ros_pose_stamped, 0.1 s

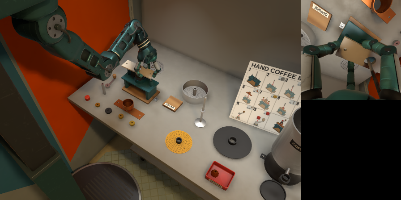R 515 35 922, 0 0 -100, -14 99 0, 57, tips 0 -36 152, 32 19 152, -32 19 152. Base. Camera -157 -611 1774, 48 45 -75, 67 -74 -2
pose: {position: {x: 0.5154, y: 0.0353, z: 0.9220}, orientation: {x: -0.072, y: 0.997, z: -0.002, w: 0.000}}
gripper: {position: 0.0571}
thumb: {thumb_x: 0.0000, thumb_y: -0.0356, thumb_z: 0.1516}
index: {index_x: 0.0325, index_y: 0.0187, index_z: 0.1523}
middle: {middle_x: -0.0324, middle_y: 0.0187, middle_z: 0.1520}
base: {forward: 0.0000, left: 0.0000, turn_left: 0.000}

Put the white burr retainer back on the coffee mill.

pose: {position: {x: 0.5130, y: 0.0342, z: 0.9156}, orientation: {x: -0.044, y: 0.999, z: -0.003, w: -0.003}}
gripper: {position: 0.0422}
thumb: {thumb_x: 0.0000, thumb_y: -0.0195, thumb_z: 0.1465}
index: {index_x: 0.0094, index_y: 0.0067, index_z: 0.1433}
middle: {middle_x: -0.0104, middle_y: 0.0077, middle_z: 0.1440}
base: {forward: -0.0001, left: 0.0000, turn_left: 0.000}
